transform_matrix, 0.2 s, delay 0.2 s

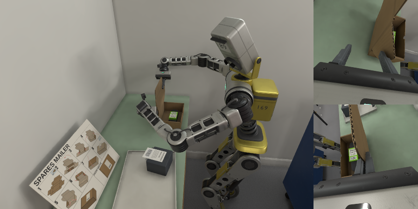R 542 -233 1004, -8 75 -66, 100 8 -3, 3. L 544 39 952, 12 -73 -67, -98 -18 1, 74. Base. Camera 155 1002 1641, 28 -81 -52, -95 -30 -5
right matrix: -0.035 0.996 -0.079 0.542 0.657 0.083 0.749 -0.233 0.753 -0.026 -0.658 1.004; gripper: 0.003
left matrix: 0.129 -0.984 0.124 0.544 -0.661 -0.178 -0.729 0.039 0.739 0.012 -0.673 0.952; gripper: 0.074
base: 0.000 0.000 0.000

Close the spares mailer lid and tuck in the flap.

right matrix: -0.023 0.998 -0.066 0.544 0.658 0.064 0.751 -0.234 0.753 -0.026 -0.657 1.003; gripper: 0.000
left matrix: 0.056 -0.998 0.035 0.520 -0.670 -0.063 -0.739 -0.009 0.740 0.018 -0.673 0.951; gripper: 0.075
